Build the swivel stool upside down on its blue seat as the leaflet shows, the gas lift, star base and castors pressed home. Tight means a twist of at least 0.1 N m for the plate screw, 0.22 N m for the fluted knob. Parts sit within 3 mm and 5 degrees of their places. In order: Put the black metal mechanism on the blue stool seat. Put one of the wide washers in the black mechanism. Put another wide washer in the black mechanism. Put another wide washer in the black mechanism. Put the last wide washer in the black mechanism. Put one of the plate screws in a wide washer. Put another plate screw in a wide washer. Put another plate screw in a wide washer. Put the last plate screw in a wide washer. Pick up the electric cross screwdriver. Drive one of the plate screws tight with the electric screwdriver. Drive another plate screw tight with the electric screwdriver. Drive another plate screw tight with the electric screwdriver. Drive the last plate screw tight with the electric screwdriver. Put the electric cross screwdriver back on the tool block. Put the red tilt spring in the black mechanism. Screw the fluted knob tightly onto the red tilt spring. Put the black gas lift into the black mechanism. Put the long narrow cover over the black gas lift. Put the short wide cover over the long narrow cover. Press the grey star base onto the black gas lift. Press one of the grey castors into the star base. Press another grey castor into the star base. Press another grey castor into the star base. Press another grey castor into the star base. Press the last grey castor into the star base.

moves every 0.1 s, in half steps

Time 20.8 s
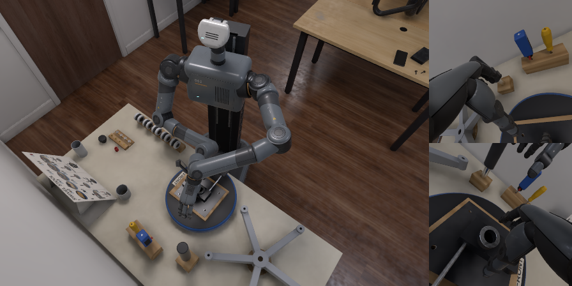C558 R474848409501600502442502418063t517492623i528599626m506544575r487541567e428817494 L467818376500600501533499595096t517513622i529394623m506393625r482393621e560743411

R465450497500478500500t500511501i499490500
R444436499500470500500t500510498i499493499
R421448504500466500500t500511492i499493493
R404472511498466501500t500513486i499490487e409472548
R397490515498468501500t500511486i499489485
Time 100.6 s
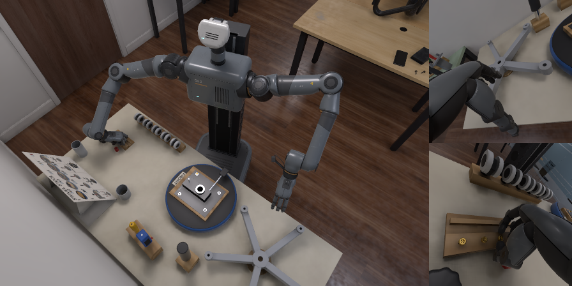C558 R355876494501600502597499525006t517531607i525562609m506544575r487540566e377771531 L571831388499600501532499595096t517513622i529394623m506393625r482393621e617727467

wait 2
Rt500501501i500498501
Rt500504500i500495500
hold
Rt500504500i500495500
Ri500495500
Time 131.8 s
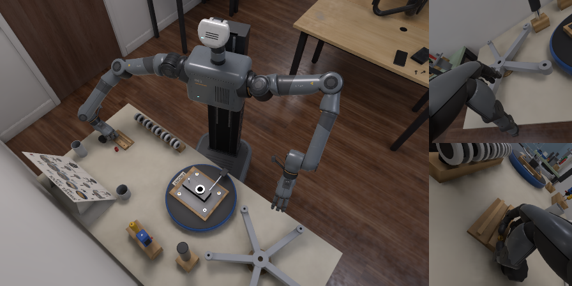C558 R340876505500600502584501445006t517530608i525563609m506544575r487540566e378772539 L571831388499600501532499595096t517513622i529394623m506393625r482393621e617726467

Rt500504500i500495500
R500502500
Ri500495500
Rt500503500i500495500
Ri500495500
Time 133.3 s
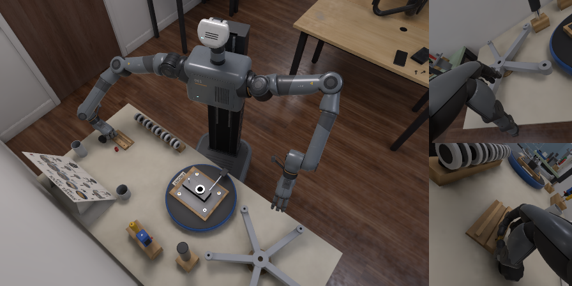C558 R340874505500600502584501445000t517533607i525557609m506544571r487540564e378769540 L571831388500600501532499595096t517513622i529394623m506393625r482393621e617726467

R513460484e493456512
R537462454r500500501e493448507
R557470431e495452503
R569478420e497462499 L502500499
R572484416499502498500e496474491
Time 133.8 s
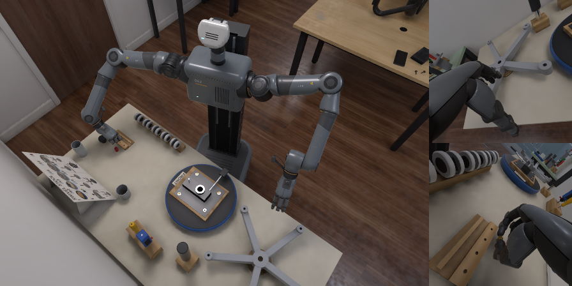C558 R353865489500600502583501445000t518533607i525557609m506544572r487540565e377757542 L571831388500600501532499595096t517513622i529394623m506393625r482393621e617727467

R569486416t499500500e496486486
R569488416m500500501e497494488 L498500501
R570488417498502501500e498506489
R570488417t501501500e497510485
R572488416e496516476
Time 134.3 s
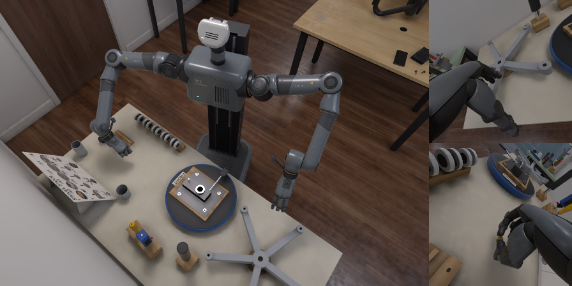C558 R372862466500600502583501444001t517533608i525556609m506544573r487540565e376756538 L571831388499600501532499595096t517513622i529394623m506393625r482393621e617726467

R573490415e496516472
R574490417499502498500e496520469
R576488423e498524472
R577488425498502501500e500526467
R580488425
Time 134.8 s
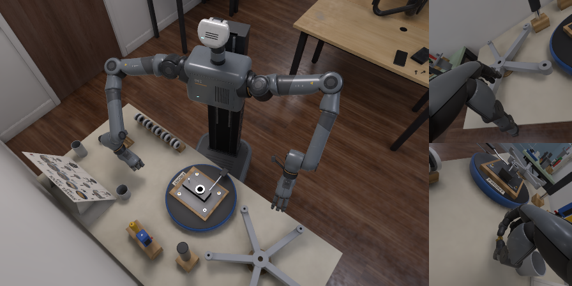C558 R390859446500600502582501443001t518533608i525556609m506544573r487540565e375762529 L571831388500600501532499595096t517513622i529394623m506393625r482393621e617726467

R583488426
R582488429
R584488432499502498500
R587488435
R588490437
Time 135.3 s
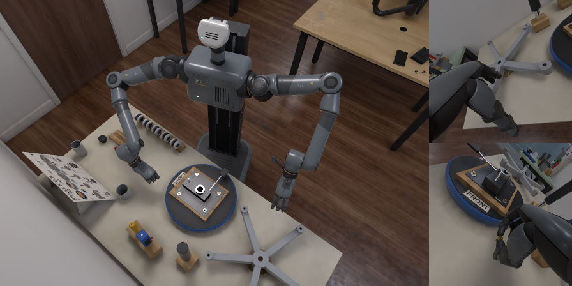C558 R415856424500600501581501442001t518533608i525556609m506544573r487540565e376772516 L571831388500600501532499595096t517513622i529394623m506393625r482393621e617726467

R588490437498502501500e517528438
R592488439
R593488441
R593488445500502500500
R594490447 L500500500
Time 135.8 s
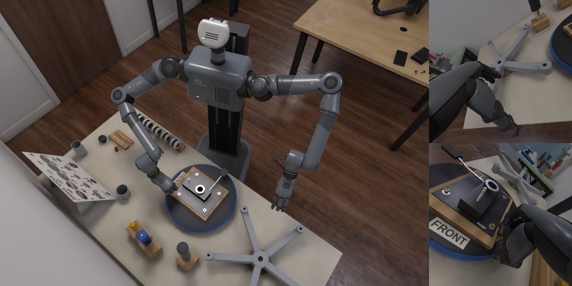C558 R438854408500600502581501441001t518533608i525556609m506544573r487540565e383780498 L571831388500600501532499595096t517513622i529394623m506393625r482393621e617726467

R594490447
R596488446497502499500
R594488447
R596490449
R596492449
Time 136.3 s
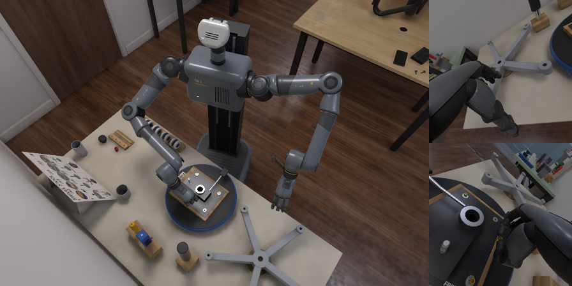C558 R464851393500600501580501440001t518533608i525556609m506544573r487540565e397787479 L571831388500600501532499595096t517513622i529394623m506393625r482393621e617726467

R593496448500502500500
R589504450e574502441
R568516462e560502460
R531530485e533510485
R503534498e513514501
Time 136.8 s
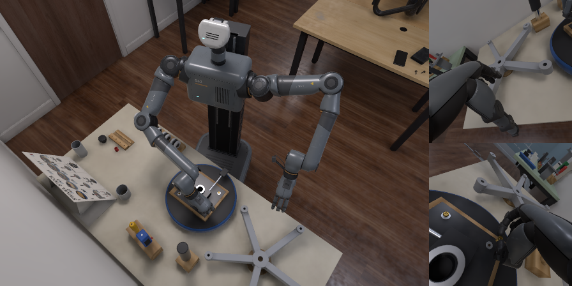C558 R484855382499600501580502439001t518533608i525556609m506544573r487540565e414789466 L571831388499600501532499595096t517513622i529394623m506393625r482393621e617726467

R497530502e506510506
R498520501
hold
hold
hold
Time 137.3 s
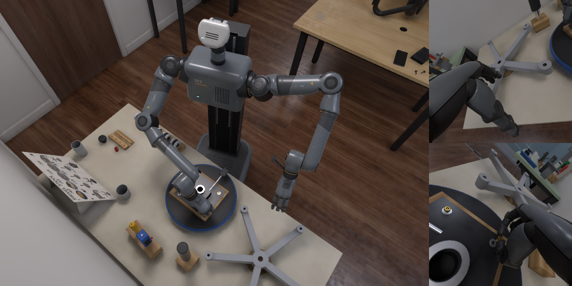C558 R484858382499600501580501439001t518533608i525556609m506544573r487540565e415790467 L571831388499600501532499595096t517513622i529394623m506393625r482393621e617726467

hold
hold
R498506501
R498512504
R498512504
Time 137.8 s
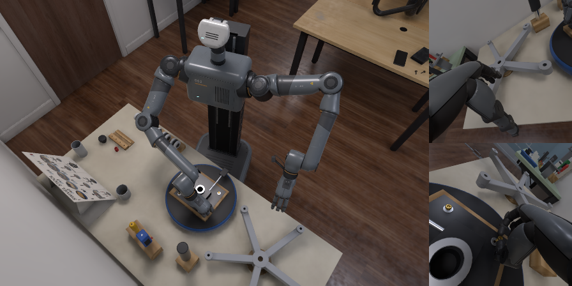C558 R483860383499600501580501439001t518533608i525556609m506544573r487540565e415791467 L571831388499600501532499595096t517513622i529394623m506393625r482393621e617726467

R498510501
hold
hold
hold
R502502499
hold
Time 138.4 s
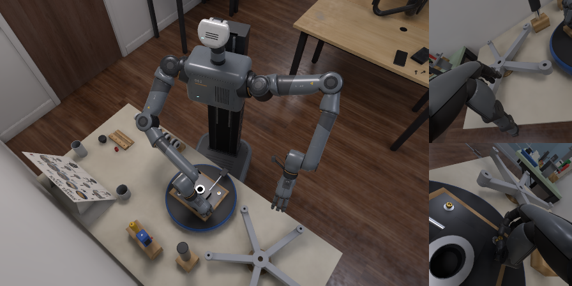C558 R483861383499600501580501439001t518533608i525556609m506544573r487540565e416791467 L571831388499600501532499595096t517513622i529394623m506393625r482393621e617726467

R502504499
R502504499
R502504499
R502504499
hold
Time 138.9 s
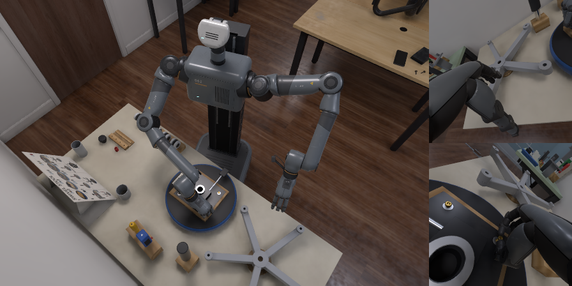C558 R483862382499600501580501439001t518533608i525556609m506544573r487540565e417792467 L571831388499600501532499595096t517513622i529394623m506393625r482393621e617726467

hold
hold
R498504501
R497506502
R498508501
R500508500
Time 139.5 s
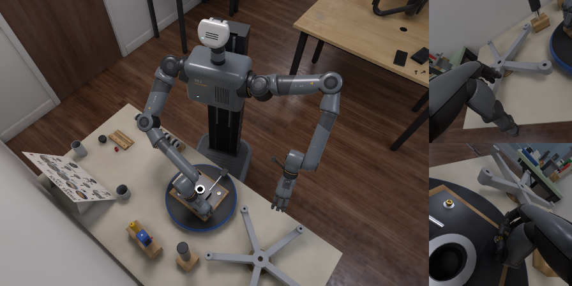C558 R483863382499600501580501439001t518533608i525556609m506544573r487540565e417792467 L571831388499600501532499595096t517513622i529394623m506393625r482393621e617726467

hold
Rt500501500
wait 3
Rt501500500i500499500
Rt500499500i500501500
Rt500498500i500502500
Rt500497500i500503500
Rt500496500i500504500
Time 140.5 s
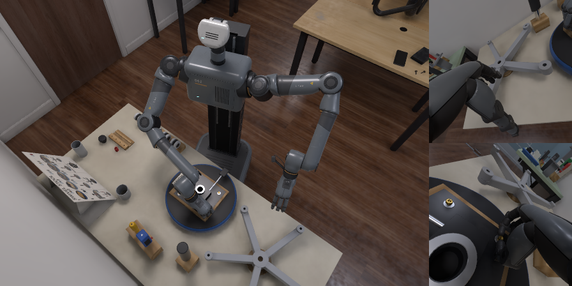C558 R483864382499600501580501439003t517532607i525558609m506544573r487540565e417792467 L571831388499600501532499595096t517513622i529394623m506393625r482393621e617726467

Rt500496500
Rt500496501
Rt500500501i500502500m500500501r500500501
hold
Rt500502500m500500501r500500502
Rm500500501
hold
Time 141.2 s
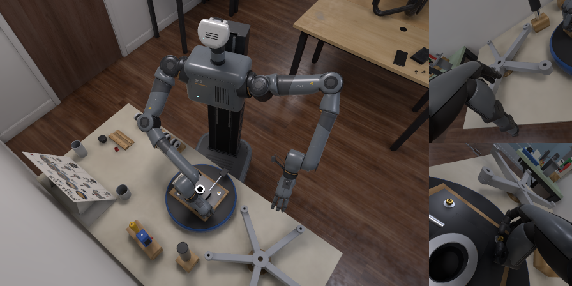C558 R483864382499600501580501439007t517530608i525562609m506544574r487540566e417792467 L571831388499600501532499595096t517513622i529394623m506393625r482393621e617726467

R498492501
R498480501
R500472500
R502470499
R500478500
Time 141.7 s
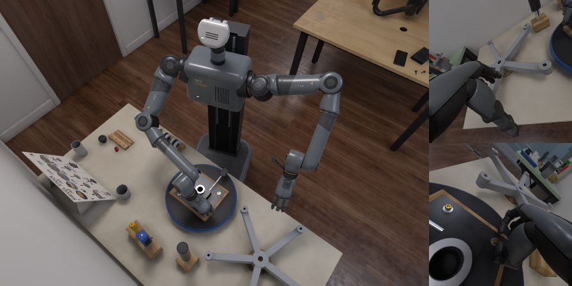C558 R483859382499600501580501439007t518530608i525562609m506544574r487540567e415791467 L571831388499600501532499595096t517513622i529394623m506393625r482393621e617726467

R500490500
hold
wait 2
Rt500499501i500502502m500500501
Rt499493508i501510511m500501512r500499505
Rt499478515i502526516m500511531r500501525
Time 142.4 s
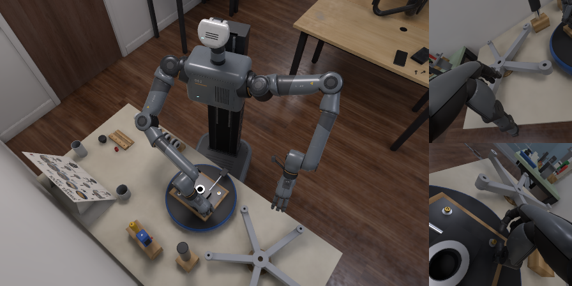C558 R483858382499600501580501439010t517528610i526566613m506544578r487540568e415790467 L571831388499600501532499595096t517513622i529394623m506393625r482393621e617726467

Rt500469514i503536511m500539545r499528549
Rt500466506i503531503m500559536r496555549
Ri502516499m500545518r495563527
Rt500488498i501507499m500529503r497538506
Rr498518498
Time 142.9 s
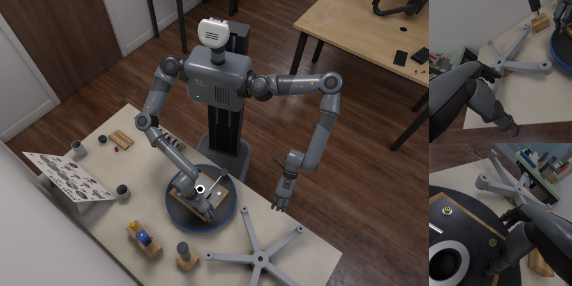C558 R483858382499600501580501439096t516489622i529605624m506601625r483599622e415790467 L571831388499600501532499595096t517513622i529394623m506393625r482393621e617726467

Rr499508499
hold
R498492501497502499500t500505502i500495501m500494500r500495499
R494480499491502501500t500510502i499490501m500489500r501488499
R483468492483502504500t500511501i499489500m500489499
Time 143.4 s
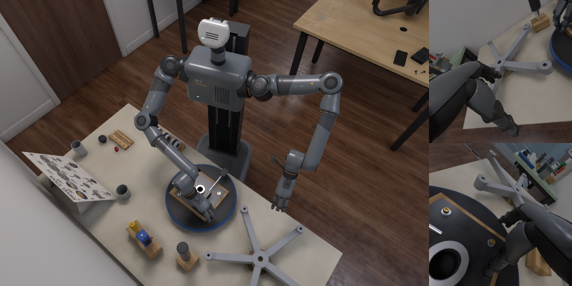C558 R483856382499600498579499439092t517491623i528599626m506601625r483600621e413791468 L571831388499600501532499595096t517513622i529394623m506393625r482393621e617726467

R464458486476504507500t500511501i499492499m500489500r501489500
R446454476471506510500i499492499m500488500r501489500
R437458470468506514500t500504499i500496500m500495500r501494500
R435466467469504515500t500504498i500495500m500495500r500496500
R434468465468504517500t500501499i500499500m500499500r500498500
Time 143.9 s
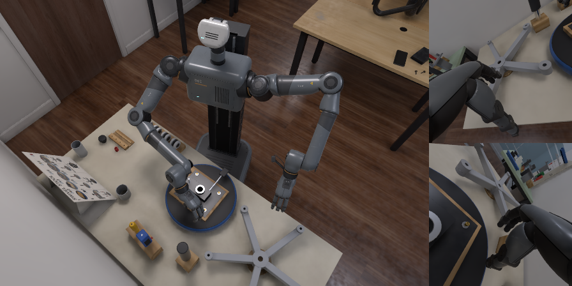C558 R468845374488595472577491437067t517503624i527587625m506587624r484587621e405790474 L571831388499600501532499595096t517513622i529394623m506393625r482393621e617726467

R432470466469506518500t500510501i499491500m500494500
R432470466473506520500t500502500i500499500m500499500
R431472464475506524500t500508500i500497500m500498500
R434472465474504527500t500499499i500503500m500501500
R434472465474504527500m500501500
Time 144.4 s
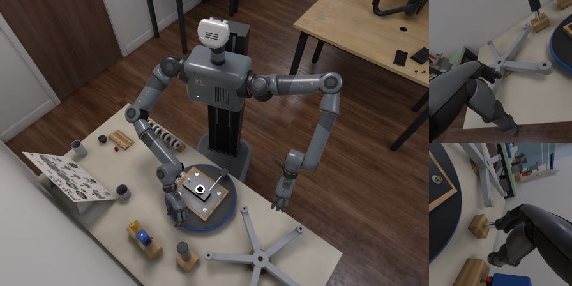C558 R449836364467580450576491436056t517511624i527583625m506584625r484585621e401791479 L571831388499600501532499595096t517513622i529394623m506393625r482393621e617726467

R431472464477506527500
R432478463480506528500t500499500
R432488463483506528500
R447502471486504526500
R470516484491504518500
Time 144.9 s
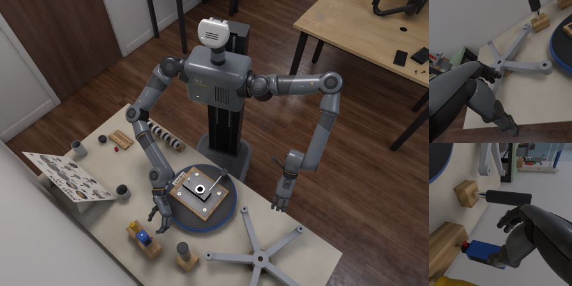C558 R430831354447559439575499433060t517508623i527585625m506585625r484585621e402792479 L571831388500600501532499595096t517513622i529394623m506393625r482393621e617726467

R487520494495502511500
hold
hold
hold
hold
R494508492500504500500
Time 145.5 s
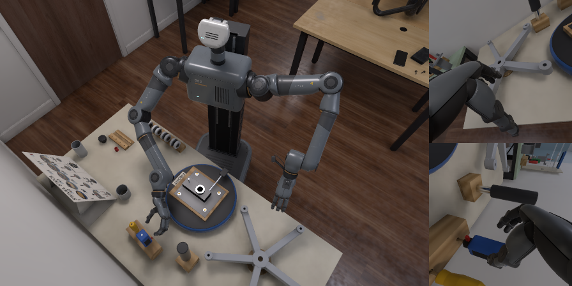C558 R428833353444555439574501433060t517508623i527585625m506585625r484585621e404794479 L571831388500600501532499595096t517513622i529394623m506393625r482393621e617726467

R488516482499506503500
R480524473499504503500
R471528467
R471526471
R477522477
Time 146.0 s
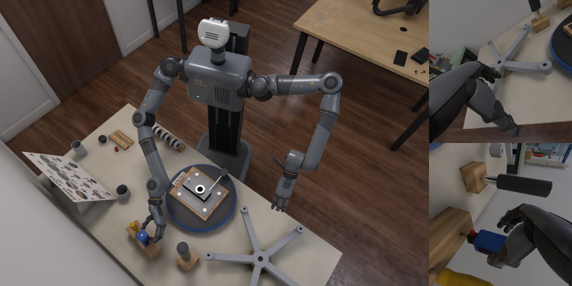C558 R422840346441554440572502431060t517508623i527585625m506585625r484585621e410795474 L571831388500600501532499595096t517513622i529394623m506393625r482393621e617726467

R483516482
R487510487
R494506494
R497502499
hold
hold
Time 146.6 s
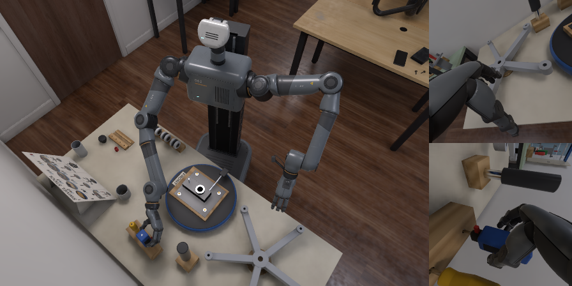C558 R419842344441554440572502431060t517508623i527585625m506585625r484585621e413795472 L571831388500600501532499595096t517513622i529394623m506393625r482393621e617726467

Rt500503500i500498500m500497500r500497500
Rt500505500i500496500m500495500r500495500
Rt500505500i500496500m500495500r500495500
Rt500505500i500495500m500495500r500495500
Rt500504500i500495500m500495500r500495500
Rt500504500i500495500m500495500r500495500
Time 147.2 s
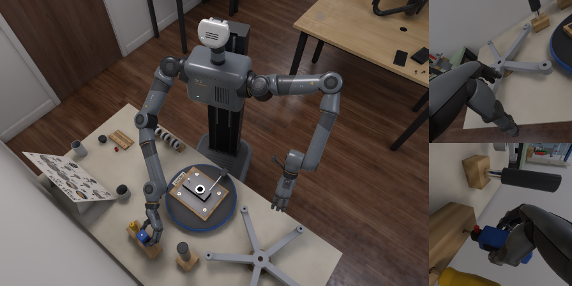C558 R419842344441554440572502431047t517515624i526579625m506578625r485578621e412795472 L571831388499600501532499595096t517513622i529394623m506393625r482393621e617726467

Rt500504500i500495500m500495500r500495500
Rt500504500i499494500m500495500r500495500
Rt500504500i499494500m500495500r500495500
Rt500499500i500497500m500501500r500495500
Rt501519496i499490497m500495498r500495500
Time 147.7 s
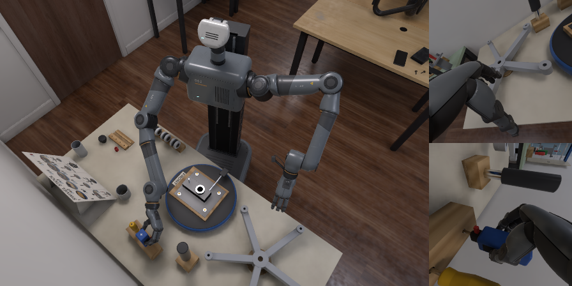C558 R419842344441554440572502431040t517516624i526572625m506573625r485571621e412795472 L571831388499600501532499595096t517513622i529394623m506393625r482393621e617726467

Rt504539487i498480494m500490496r500496499
Rt506552477i498472490m500485495r501493498
Rr501492498
Rt506551476i498470489m500484495
hold
Rt507550476
R500496500
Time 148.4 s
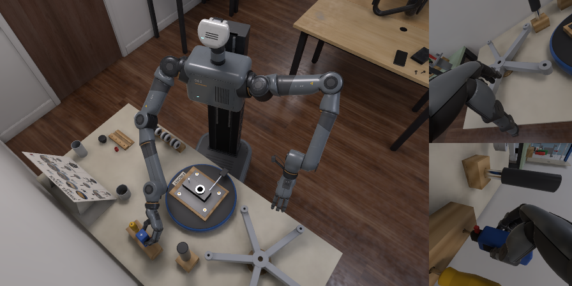C558 R419843344441554440572502431035t516520623i526572624m506572624r485571621e412795472 L571831388500600501532499595096t517513622i529394623m506393625r482393621e617726467

R500482500
R500462500
R503440501e465464494
R503424501
R503416501500494500500
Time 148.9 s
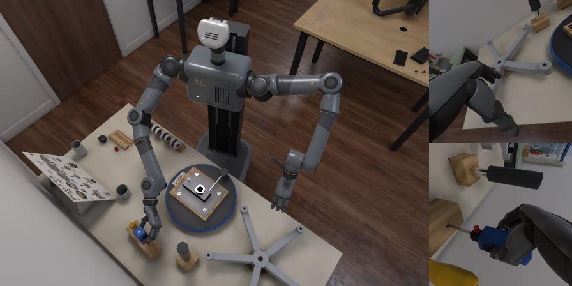C558 R419829343441554440572502431035t517520623i526572625m506572624r485571621e406788472 L571831388500600501532499595096t517513622i529394623m506393625r482393621e617726467

R503416505500488500500 L501500502
R503412522499478498500
R503418548500468500500
R506442578500464500500
R511468600500464500500
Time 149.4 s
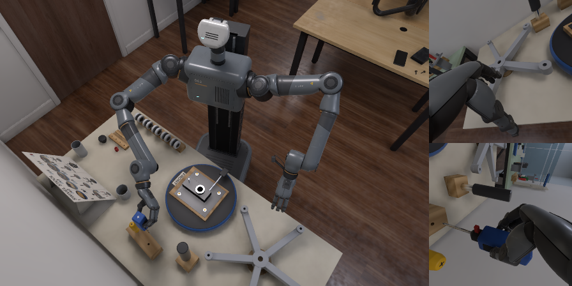C558 R421810355459554427588502452035t517520623i526572625m506572624r485571621e388771480 L571831388499600501532499595096t517513622i529394623m506393625r482393621e617726467

R515488610500464500500
R518494610500464500500
R521498608500462500500
R526500608502462499500
R533500603502462499500
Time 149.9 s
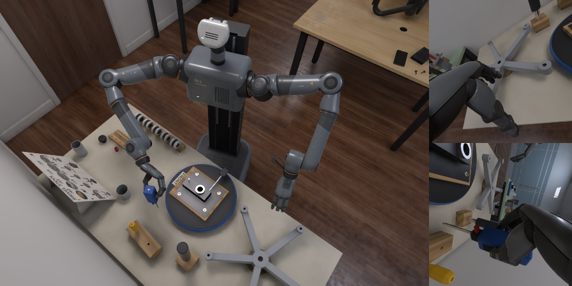C558 R429809385487555417599501485035t517520623i526572625m506572624r485571621e376755501 L571831388499600501532499595096t517513622i529394623m506393625r482393621e617726467

R539500602500462500500
R545500597500464500500
R554502592502464499500
R561502589502462499500
R568502584500462500500
